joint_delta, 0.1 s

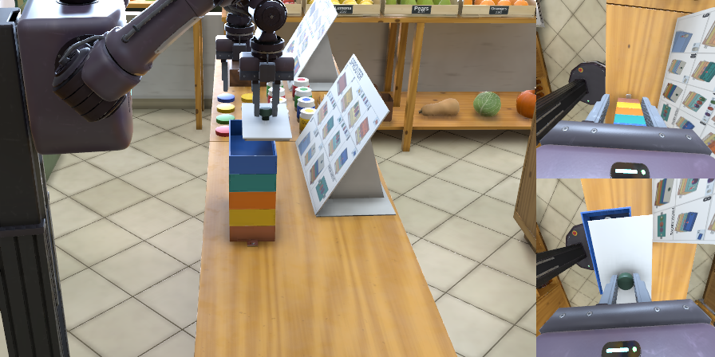R joints 132 13 -112 105 -68 37 100, 419 -8 280, -1 -1 -100, 99 -15 0, 26. L joints 138 53 -125 123 -79 25 -125, 403 237 249, 0 -1 -100, 99 -15 0, 57. Torso joints 770. Base. Camera 137 -1403 840, 18 87 -45, 98 -20 2

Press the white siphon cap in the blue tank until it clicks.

R481449508453506497512490 L527537458484479489434533 B500500500
